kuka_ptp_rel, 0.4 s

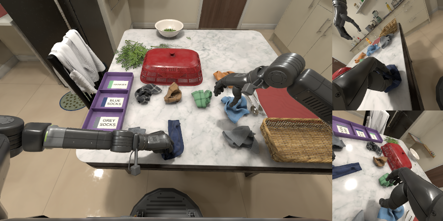R joints 52 60 -48 114 69 -67 11, 463 -232 207, 0 0 -100, 82 57 0, 57, tips 15 11 124, 21 82 125, 4 83 125, -13 83 122, -27 85 109. L joints 62 41 -107 114 26 -19 32, 318 -1 27, 7 -24 -97, -29 92 -26, 2, tips 15 -39 124, 21 -57 126, 3 -56 126, -13 -55 122, -28 -57 110. Torso joints 320. Base. Head 0 52. Camera 77 -1 643, 60 0 -80, 0 -100 0

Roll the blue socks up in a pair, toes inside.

R: PTP_REL {A1 -0.08, A2 -0.01, A3 -0.03, A4 -0.05, A5 -0.05, A6 0.08, A7 -0.03}
R: GRIP(56.1)
L: PTP_REL {A1 1.32, A2 -0.70, A3 -1.28, A4 -0.02, A5 -1.68, A6 0.06, A7 2.75}
L: GRIP(19.6)
L: SET_thumb({thumb_x 0.0, thumb_y 4.4, thumb_z -1.0})
L: SET_index({index_x 0.1, index_y -5.5, index_z -0.4})
L: SET_middle({middle_x 0.0, middle_y -3.6, middle_z -1.3})
L: SET_ring({ring_x 0.0, ring_y -6.2, ring_z 0.0})
L: SET_little({little_x 0.5, little_y -6.0, little_z -0.7})
